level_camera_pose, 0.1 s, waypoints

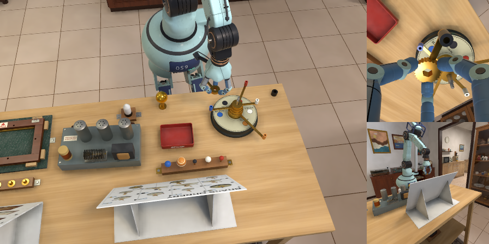R 115 929 715, -1 100 0, 91 1 41, 29, tips 0 -23 146, 20 11 145, -20 11 145. Base. Camera 1128, 0 85 52, 100 0 0
R529732429499600500591501541029t500500500i500500500m500500500 B500500500

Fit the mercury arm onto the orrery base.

R546733428500600501593500538014t500514494i482489490m518489490
